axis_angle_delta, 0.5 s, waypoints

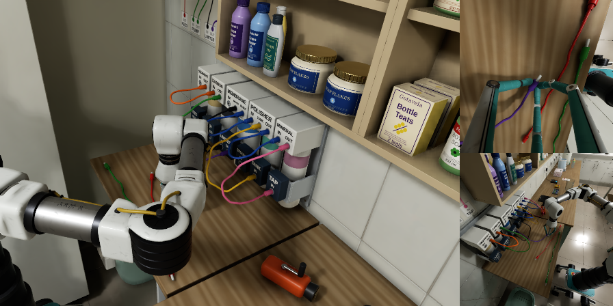R 493 -170 34, 6 3 -100, -89 46 -4, 7, tips 0 -15 198, 1 6 196, -6 6 197. Base. Camera 126 -899 780, 51 67 -54, 82 -57 8

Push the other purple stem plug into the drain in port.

position: 1.9 -0.1 -0.6; rotation: -0.23 0.22 0.95 15.8; gripper: 4.6; thumb: 0.0 3.4 -1.5; index: -3.3 -2.5 -2.3; middle: 3.5 -2.3 -2.1
base: 0.0 0.0 0.0
